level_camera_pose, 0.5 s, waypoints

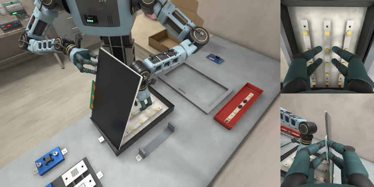R -189 368 450, 76 7 -65, -59 -35 -72, 0, tips 18 -7 130, 19 5 130, -19 7 130, -19 -5 130. L -14 599 431, 0 100 0, 64 0 -77, 24, tips 19 20 131, 19 -20 131, -19 -21 132, -19 20 131. Base. Camera 645, -3 76 64, 100 3 0
R453592362576507435441465428000t500500500i500500500m500500500r500500500 L496650358500600500564500423024t500500500i500500500m500500500r500500500 B500500500

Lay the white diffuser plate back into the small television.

R453592362575507435441466427000t501521487i501482491m500468475r500529479 L502641361500600500571500429053t500516500i500486500m500486500r500516500
